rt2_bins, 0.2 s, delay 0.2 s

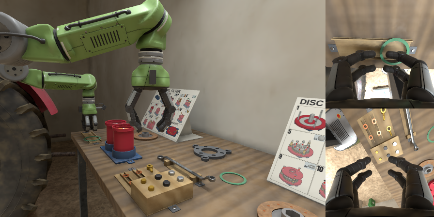R 483 -346 999, 0 0 -100, 91 -41 0, 39, tips 18 -27 147, 18 27 146, -18 28 146, -18 -28 146. L 472 271 842, 0 0 -100, 0 -100 0, 19, tips 18 19 130, 18 -16 130, -18 -16 130, -18 16 130. Base. Camera 245 -764 1109, 55 83 -14, 84 -55 2

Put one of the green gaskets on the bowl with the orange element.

0 128 128 128 128 128 128 176 128 128 128 128 128 128 128 128 128 128 128 128 130 124 114 128 128 128 216 128 128 128 128 128 128 128 128 128 128 128 128 128 128 128
